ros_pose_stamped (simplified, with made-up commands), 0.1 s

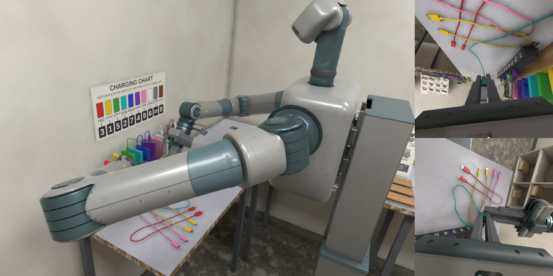R 531 47 151, 0 56 -83, 0 83 56, 7. L 524 72 133, 0 -82 -57, 95 17 -24, 15. Base. Camera -48 805 733, 44 -80 -41, -86 -50 6
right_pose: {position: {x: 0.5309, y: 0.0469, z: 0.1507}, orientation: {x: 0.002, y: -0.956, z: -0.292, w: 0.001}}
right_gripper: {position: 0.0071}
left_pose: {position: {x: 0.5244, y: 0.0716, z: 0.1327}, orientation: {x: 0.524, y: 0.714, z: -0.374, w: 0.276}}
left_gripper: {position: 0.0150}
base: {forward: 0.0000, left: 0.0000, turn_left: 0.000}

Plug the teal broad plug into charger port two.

right_pose: {position: {x: 0.5308, y: 0.0473, z: 0.1501}, orientation: {x: 0.001, y: -0.956, z: -0.292, w: 0.002}}
right_gripper: {position: 0.0005}
left_pose: {position: {x: 0.5250, y: 0.0716, z: 0.1337}, orientation: {x: 0.525, y: 0.712, z: -0.374, w: 0.279}}
left_gripper: {position: 0.0300}
base: {forward: 0.0000, left: -0.0001, turn_left: 0.000}
